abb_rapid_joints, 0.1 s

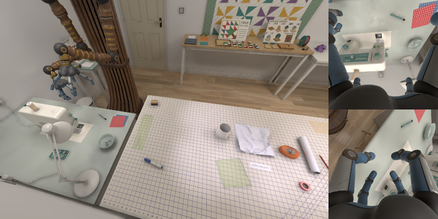R joints 13 -14 -2 106 34 -82 -15, 498 -152 945, 27 52 -81, 96 -5 28, 70, tips 0 -45 179, 45 0 179, 0 45 179, -44 0 179. L joints -9 5 -15 122 -6 -110 -28, 570 65 1149, 31 -1 -95, -62 76 -21, 195, tips 0 137 159, 137 0 162, 0 -139 161, -137 0 162. Torso joints 671. Base. Camera 1199 975 1811, -63 -17 -76, -23 97 -4
T_ROB_R: MoveAbsJ [12.8,-14.2,-2.4,105.7,34.1,-81.5,-14.6], vmax, fine, tool0;
T_ROB_R: g_MoveTo 70.4;
T_ROB_R: Set_thumb [0.0,-45.1,179.0];
T_ROB_R: Set_index [44.7,0.0,179.0];
T_ROB_R: Set_middle [-0.4,44.9,179.1];
T_ROB_R: Set_ring [-44.3,0.0,178.8];
T_ROB_L: MoveAbsJ [-8.8,5.0,-15.3,121.6,-5.9,-109.5,-27.9], vmax, fine, tool0;
T_ROB_L: g_MoveTo 195.4;
T_ROB_L: Set_thumb [0.0,137.0,158.5];
T_ROB_L: Set_index [137.4,0.0,161.9];
T_ROB_L: Set_middle [0.4,-138.5,161.3];
T_ROB_L: Set_ring [-137.4,0.0,161.9];
Set_torso [671.5];
Set_base [0.0,0.0,0.0];

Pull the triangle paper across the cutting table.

T_ROB_R: MoveAbsJ [10.8,-17.2,0.9,105.3,44.9,-77.2,-9.1], vmax, fine, tool0;
T_ROB_R: g_MoveTo 70.7;
T_ROB_R: Set_index [44.5,0.0,179.2];
T_ROB_R: Set_middle [-0.4,45.2,179.2];
T_ROB_R: Set_ring [-44.6,0.0,178.8];
T_ROB_L: MoveAbsJ [-8.8,5.0,-15.3,121.5,-5.9,-109.5,-27.9], vmax, fine, tool0;
T_ROB_L: Set_thumb [0.0,137.7,158.3];
T_ROB_L: Set_index [138.0,0.0,161.1];
T_ROB_L: Set_middle [0.4,-138.5,161.4];
T_ROB_L: Set_ring [-138.0,0.0,161.1];
